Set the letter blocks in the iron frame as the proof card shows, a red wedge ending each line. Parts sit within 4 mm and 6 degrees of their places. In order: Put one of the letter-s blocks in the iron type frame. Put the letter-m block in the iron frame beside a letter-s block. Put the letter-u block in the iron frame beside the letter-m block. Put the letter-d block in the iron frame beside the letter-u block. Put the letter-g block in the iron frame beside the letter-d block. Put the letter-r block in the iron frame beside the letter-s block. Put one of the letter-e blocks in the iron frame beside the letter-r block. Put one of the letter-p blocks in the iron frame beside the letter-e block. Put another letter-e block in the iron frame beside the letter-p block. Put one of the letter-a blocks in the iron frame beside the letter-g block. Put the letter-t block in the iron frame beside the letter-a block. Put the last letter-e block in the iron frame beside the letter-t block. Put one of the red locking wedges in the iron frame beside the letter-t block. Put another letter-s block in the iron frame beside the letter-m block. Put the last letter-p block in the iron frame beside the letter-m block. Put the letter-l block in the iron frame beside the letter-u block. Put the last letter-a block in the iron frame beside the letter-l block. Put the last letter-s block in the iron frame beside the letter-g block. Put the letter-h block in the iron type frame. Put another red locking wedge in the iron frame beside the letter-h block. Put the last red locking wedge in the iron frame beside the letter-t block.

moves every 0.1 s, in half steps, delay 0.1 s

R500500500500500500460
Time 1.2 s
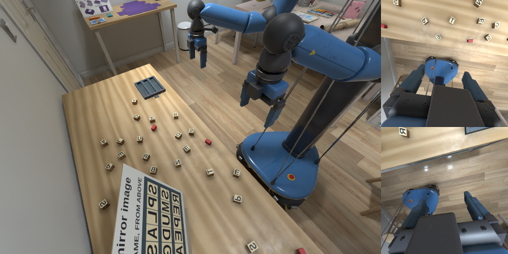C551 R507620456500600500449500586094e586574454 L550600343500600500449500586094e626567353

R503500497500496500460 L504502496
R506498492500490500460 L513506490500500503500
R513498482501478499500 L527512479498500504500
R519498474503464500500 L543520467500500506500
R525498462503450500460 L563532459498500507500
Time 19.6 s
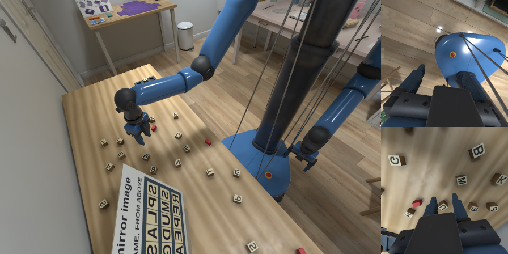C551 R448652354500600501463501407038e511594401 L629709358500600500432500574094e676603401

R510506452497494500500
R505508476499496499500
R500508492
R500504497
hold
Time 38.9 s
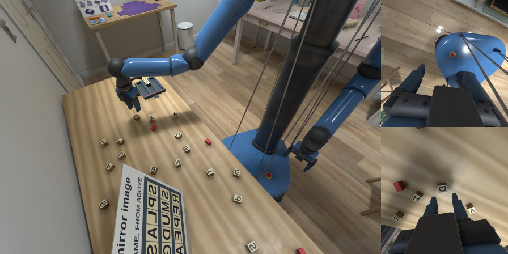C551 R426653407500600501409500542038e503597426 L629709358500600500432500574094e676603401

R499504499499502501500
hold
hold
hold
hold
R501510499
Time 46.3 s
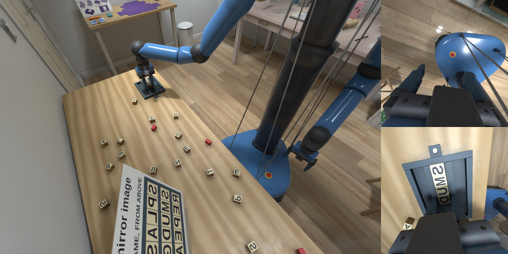C551 R433661468500600501584499554033e511604450 L629709358500600500432500574094e676603401

R506462489
R513462476500498500505
R524474455500494500500
R534490434500492500500
R546500412501490499500
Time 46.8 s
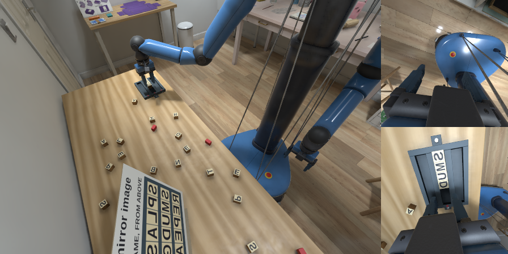C551 R438654458499600501582500557038e516607446 L629709358500600500432500574094e676603401

R553502397499490499500
R558502390499488499500
R559500388500488500500
R558500390500488500500
R559500391499488499500
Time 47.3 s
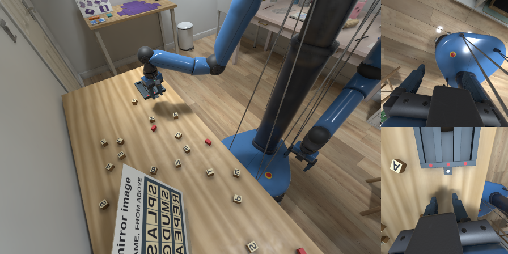C551 R454654428499600502575499566038e531614437 L629709358500600500432500574094e676603401

R558500390499488499500
R558502390499488499500
R558502390499488499500
R556500388499488499500
R556500388497486500500
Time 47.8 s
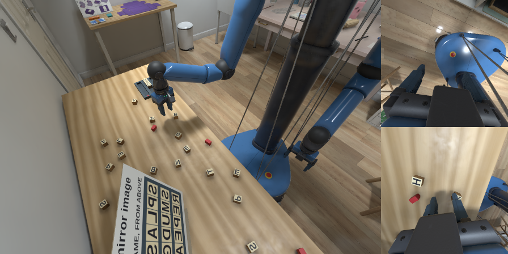C551 R470654397500600502567499575038e539616430 L629709358500600500432500574094e676603401

R555500392497488500500
R549500406499490499500
R540500423499490499500
R528500445
R515500466497498500500
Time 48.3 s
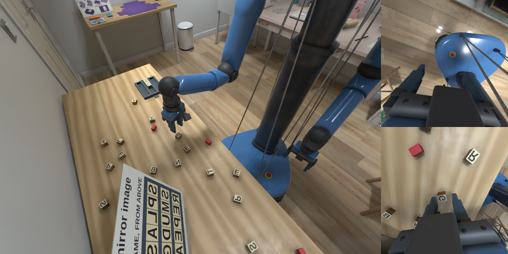C551 R483654374500600501559499580038e541615424 L629709358500600500432500574094e676603401

R505500485
R502500496
hold
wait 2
R500510500500498500500
R500522500
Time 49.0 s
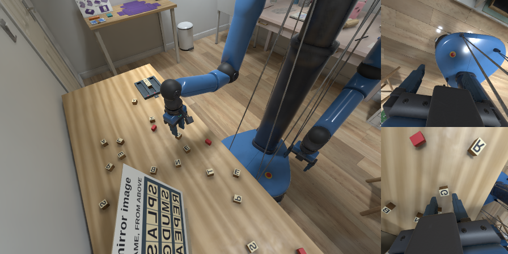C551 R483654372500600500559500581038e541615424 L629709358500600500432500574094e676603401

R500530500
R500534500500498500500
R500530500
R500522500
R500512500
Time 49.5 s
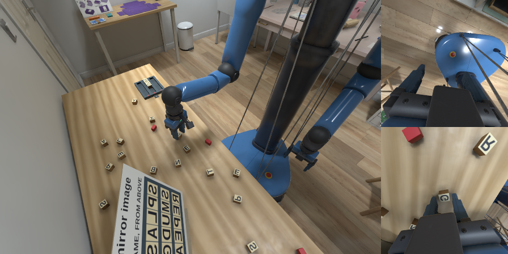C551 R483662372500600500558500582038e542615425 L629709358500600500432500574094e676603401

R500504500
hold
R500500500500500500477
hold
hold
hold
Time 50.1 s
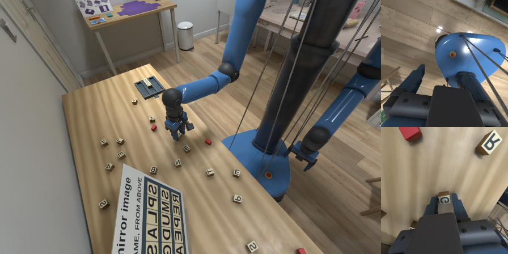C551 R483664372500600500558500582028e542615425 L629709358500600500432500574094e676603401

hold
hold
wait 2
R500486500
R500470503
R496452510500502500500
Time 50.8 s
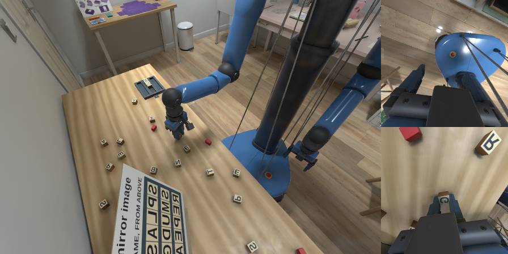C551 R483661372500600500558500582025e542615424 L629709358500600500432500574094e676603401

R488442522500504500500
R476454545499506501500
R466476569497508503500
R455492589498510504500
R447498603497512506500
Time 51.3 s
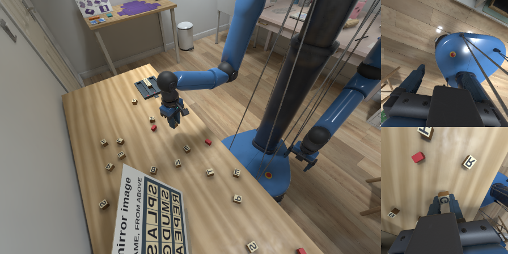C551 R477651384498600498562502578025e541616429 L629709358500600500432500574094e676603401

R444500609497514506500
R444502612497514506500
R444502612497514506500
R444500612497514506500
R442500610497514506500
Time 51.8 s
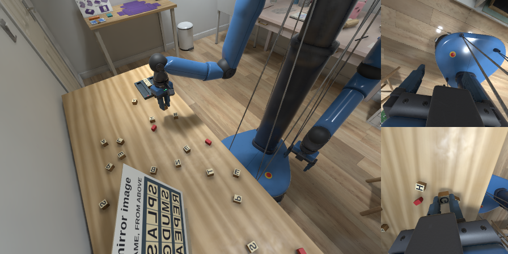C551 R461651415493600494571509569025e539616436 L629709358500600500432500574094e676603401

R442500613497514506500
R442500613496514507500
R444500609496514507500
R445498605497514506500
R450500598498512504500
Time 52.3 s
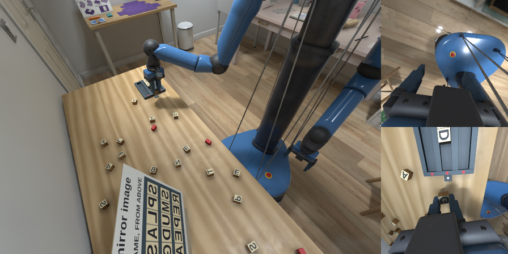C551 R446651446487599491579516559025e529613444 L629709358500600500432500574094e676603401

R457506580498510504500
R469510557497508503500
R484514532
R493516513
R497510503
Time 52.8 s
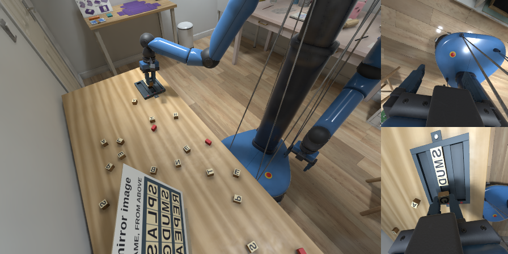C551 R438653462485598489583518553025e523610449 L629709358500600500432500574094e676603401

hold
R500500500
hold
hold
R497510500501502501500
R496520501504502502500
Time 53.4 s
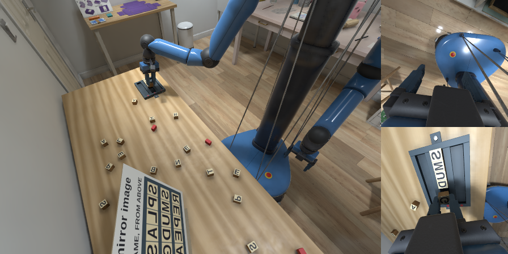C551 R437655462484598490583519552025e523610449 L629709358500600500432500574094e676603401

R497520500
R500514500
R501510501
R503506503501500499500
R501506501504500493500
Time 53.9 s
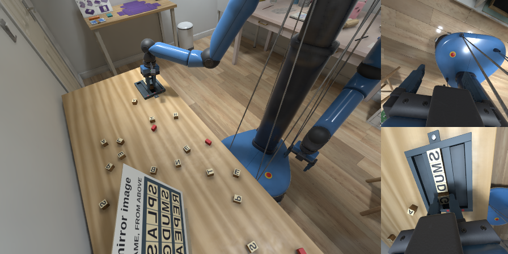C551 R437659463484598492583517552025e523610449 L629709358500600500432500574094e676603401

R497508500509500486500
R497512500513500479500
R496512501515500478500
R496508504509500486500
R497502503
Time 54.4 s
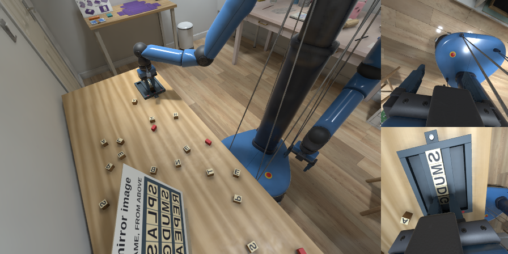C551 R436662463500600502585499553025e514606448 L629709358500600500432500574094e676603401

hold
hold
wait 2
R499502501500500500510
R499502501500500500508
hold
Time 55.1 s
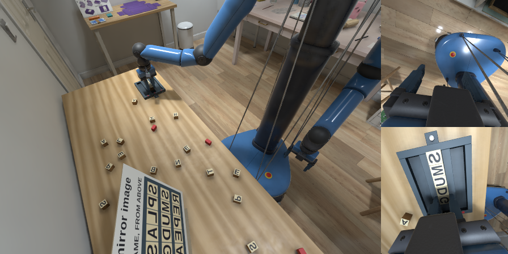C551 R436662463500600502585499553025e514606448 L629709358500600500432500574094e676603401

hold
R500500500
hold
R501492499
R500480500
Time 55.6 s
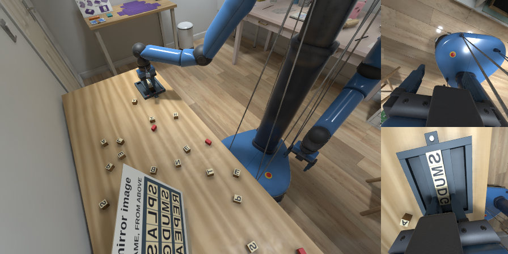C551 R436662463500600502585499553033e514606448 L629709358500600500432500574094e676603401

R503464494500498500500
R510450488500492500500
R520456472500484500505
R535476453500474500500
R551492432500460500500
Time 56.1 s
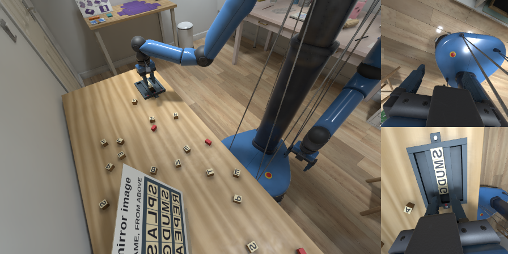C551 R439652459499600502579499561033e518608445 L629709358500600500432500574094e676603401

R564498417500450503500
R570500408500446503500
R573500406499444501500
R573502403499444501500
R573502403501444501500
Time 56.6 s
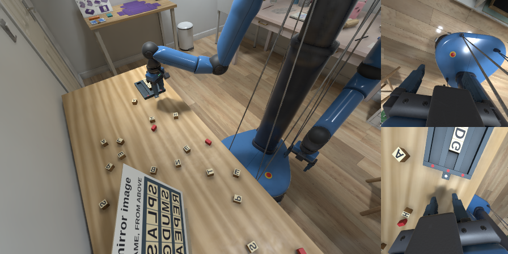C551 R457651434496600501541501591038e538616438 L629709358500600500432500574094e676603401

R573502406501444501500
R569502410499446501500
R560502421499454501500
R545504437500466500500
R529508458500476500500
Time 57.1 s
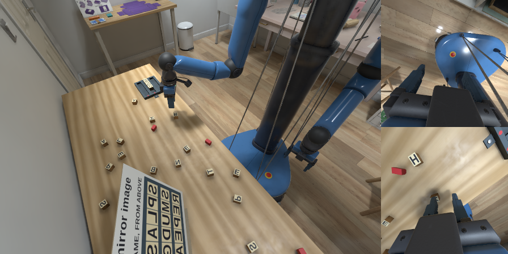C551 R476652411493600500494499600038e551618437 L629709358500600500432500574094e676603401

R516512479500488500500
R506510492500496500500
hold
hold
hold
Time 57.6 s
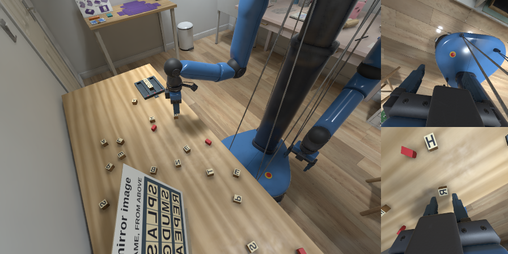C551 R479654406493600500485499599038e553618437 L629709358500600500432500574094e676603401

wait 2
R500512497497500500500
R499524496
R497530497
R497532497
R499530499
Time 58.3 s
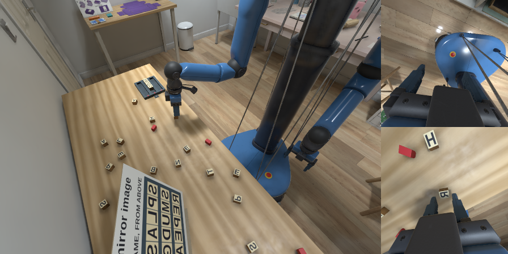C551 R478659406493600499485500599038e554618438 L629709358500600500432500574094e676603401

R500524500
R500512500
hold
hold
R500500500500500500477
hold
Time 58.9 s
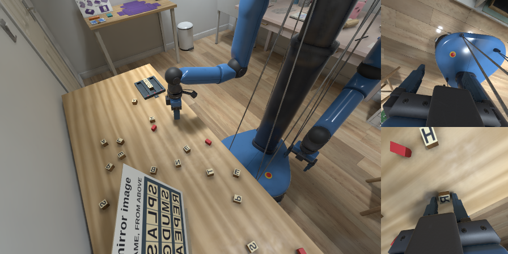C551 R478663405493600499485500599038e554618438 L629709358500600500432500574094e676603401

hold
hold
hold
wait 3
R500486500
R499472501
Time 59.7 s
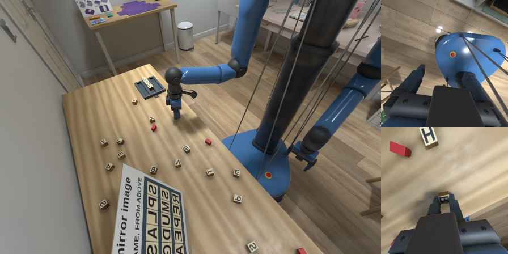C551 R478663405493600499485500599025e554618438 L629709358500600500432500574094e676603401

R494454508500502500500
R490444518499508501500
R481454538499516501500
R469472557499522501500
R456488578497530503500
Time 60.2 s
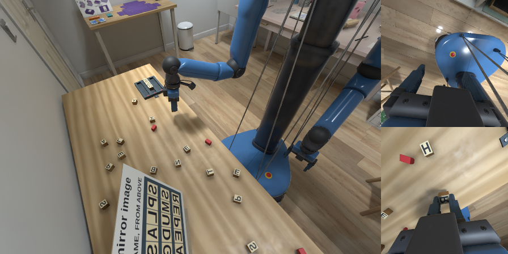C551 R475651412492600498494501600025e551618437 L629709358500600500432500574094e676603401

R448496594496538504500
R445500599496542504500
R442500602496542504500
R442500605496542504500
R442500605496542504500
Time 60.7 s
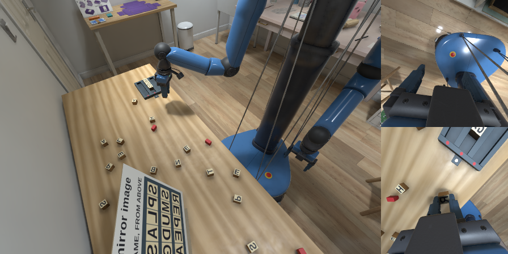C551 R460650438488599497530507595025e542617441 L629709358500600500432500574094e676603401

R442500605496544504500
R444500603493544504500
R442500602493542504500
R442498602493540504500
R447498598494538503500
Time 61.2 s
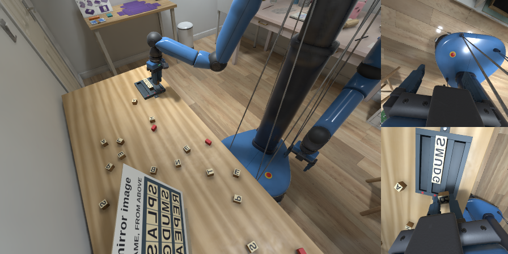C551 R444651467484599495565514574025e527612450 L629709358500600500432500574094e676603401

R451500585494536503500
R462508567496528504500
R473514547497520503500
R485516525499512501500
R493516510
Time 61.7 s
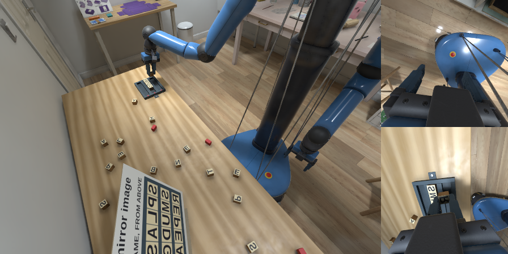C551 R434653486481598495582519554025e518606458 L629709358500600500432500574094e676603401

R497510503
hold
hold
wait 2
R501510499501502501500
R504520499504502504500
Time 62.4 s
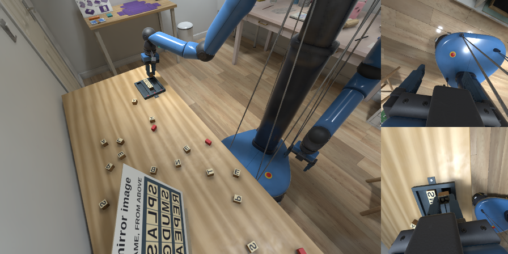C551 R433655487480598496583519553025e518607458 L629709358500600500432500574094e676603401

R504520499
R500514500
R501508501
R503506503501502499500
R501508501504502493500
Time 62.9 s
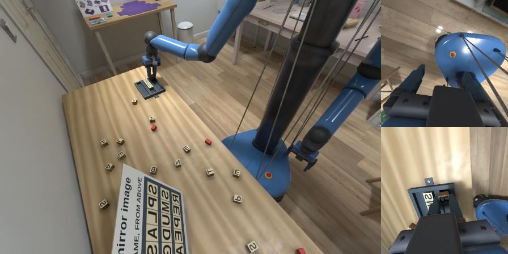C551 R434659487479598498583519553025e520608457 L629709358500600500432500574094e676603401

R499508499509500486500
R496510498513500479500
R496512501515500478500
R496508504509500486500
hold
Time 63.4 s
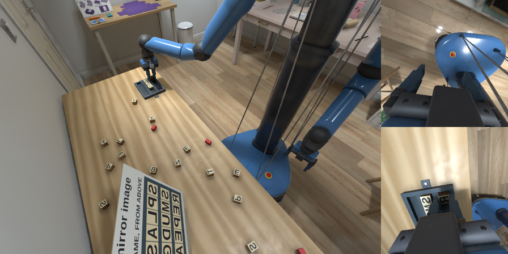C551 R433662487494600507585501553025e512603457 L629709358500600500432500574094e676603401

R499500501
hold
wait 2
R500500500500500500510
R500500500500500500508
hold
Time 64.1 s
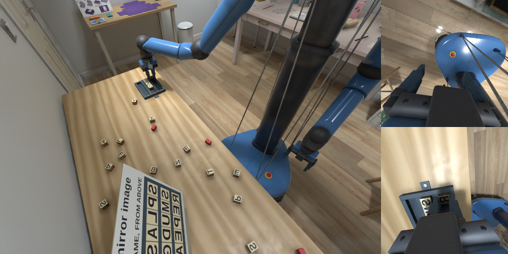C551 R433662487495600508585500553025e512603457 L629709358500600500432500574094e676603401

hold
hold
hold
R500492500
R500480500
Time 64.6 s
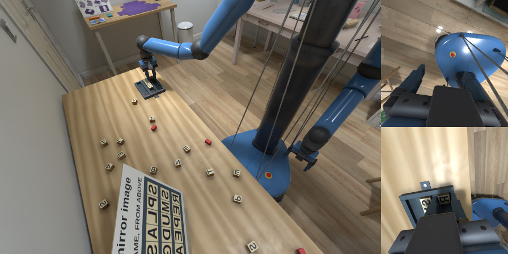C551 R433662487495600508585500553033e512603457 L629709358500600500432500574094e676603401

R502468496500498500500
R509460486500494500500
R516466468499488499505
R525484445500482497500
R536496424502474496500
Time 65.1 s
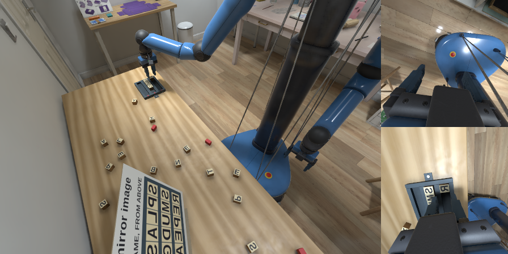C551 R436654480494600507580500561038e515606453 L629709358500600500432500574094e676603401

R545500405500466494500
R549500395499462496500
R551500391499462496500
R552502389499460496500
R554502388499460496500
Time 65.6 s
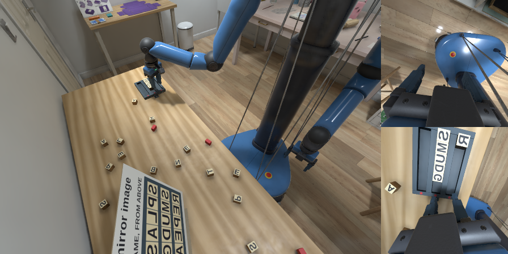C551 R450653452496600506553497585038e530613442 L629709358500600500432500574094e676603401

R552500387499460496500
R551500388499460496500
R551502388499462496500
R551502388497462497500
R552500389497460497500
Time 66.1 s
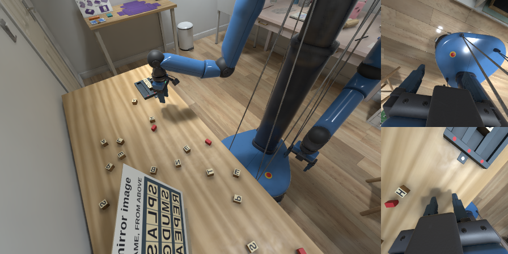C551 R464653421497600504518496598038e541616436 L629709358500600500432500574094e676603401

R552500389499460496500
R552500387499460496500
R552502387497460497500
R551502388497460497500
R551500388496460496500
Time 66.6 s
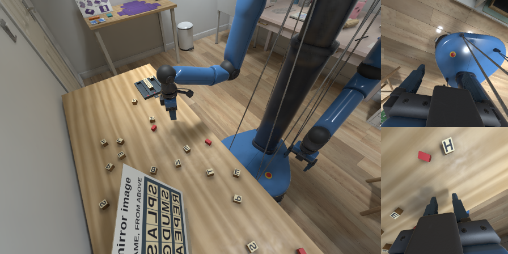C551 R479654390498600503480497598038e544617430 L629709358500600500432500574094e676603401

R551500388496462496500
R551500388497462497500
R548500396497464497500
R540500412497470497500
R528500434497478500500
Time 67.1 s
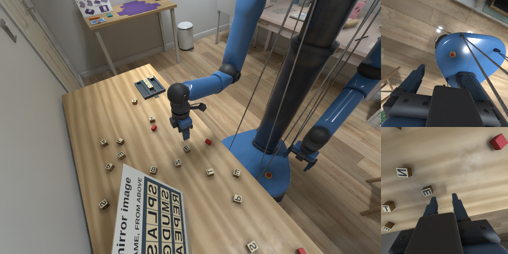C551 R492654362500600501448499585038e542614420 L629709358500600500432500574094e676603401

R518500458497484500500
R509498478499492499500
R503498492
R500500497
hold
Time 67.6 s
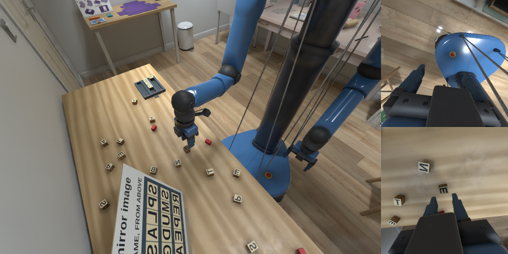C551 R495654356500600500442500581038e542614417 L629709358500600500432500574094e676603401

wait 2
R497510497
R496524496
R496532496
R499536496
R500532497
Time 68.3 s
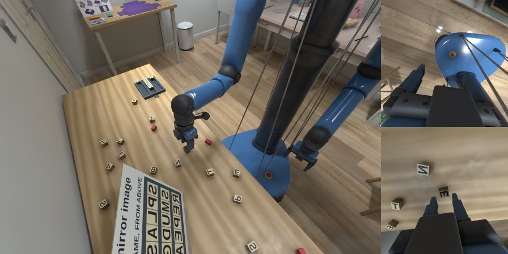C551 R494659355500600500442500581038e542614417 L629709358500600500432500574094e676603401

R500524500
R500512500
hold
hold
R500500500499500501477
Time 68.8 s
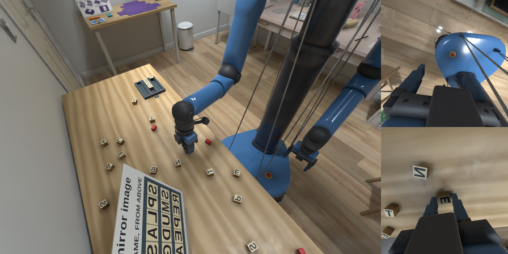C551 R494664354500600500442500581038e542614417 L629709358500600500432500574094e676603401

hold
hold
hold
hold
hold
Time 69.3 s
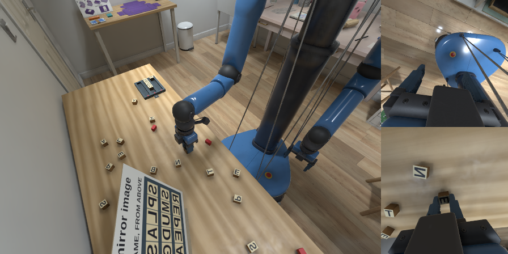C551 R494664354500600500442500581025e542614418 L629709358500600500432500574094e676603401

hold
hold
R500486500
R499470501500502500500
R496452510500504500500
R490442524500508500500
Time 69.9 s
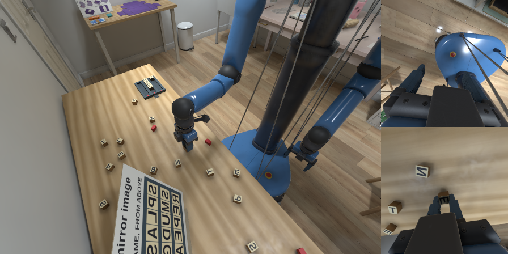C551 R493659355499600499443500582025e542614417 L629709358500600500432500574094e676603401

R479456545500516500500
R472476566499524501500
R463490588499532501500
R454498605497538503500
R451500611498540504500
